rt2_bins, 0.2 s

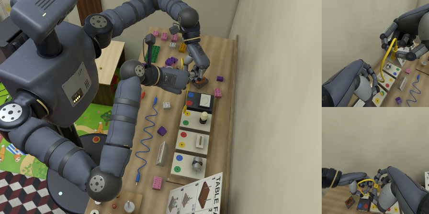R 444 144 392, -2 74 -67, 100 5 3, 1, tips 18 35 106, 22 55 107, 6 46 63, -10 43 56, -22 42 51. L 458 198 311, -13 -40 -91, -95 30 0, 0, tips 17 -40 107, 19 -51 108, 7 -45 63, -10 -43 56, -22 -42 51. Base. Camera 620 -492 1104, -21 55 -81, 91 41 4

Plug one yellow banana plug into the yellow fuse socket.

0 129 135 140 128 128 128 255 128 128 128 128 128 128 128 128 128 128 128 128 128 128 128 128 128 128 128 128 128 253 128 128 128 128 128 128 128 128 128 128 128 128 128 128 128 128 128 128
